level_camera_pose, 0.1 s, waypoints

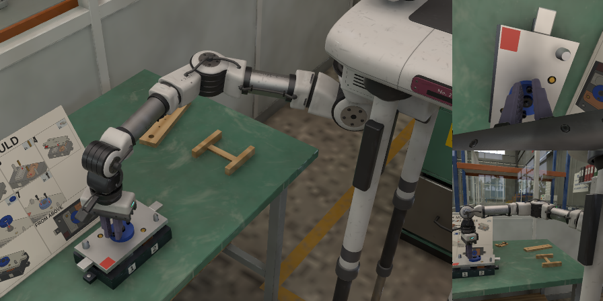R -259 1045 945, -1 100 0, -97 -1 23, 15. Base. Camera 1935, 0 64 76, 100 0 0
R435761486499600500403499523015 B500500500

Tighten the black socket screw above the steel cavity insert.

R436761486499600500402499481000
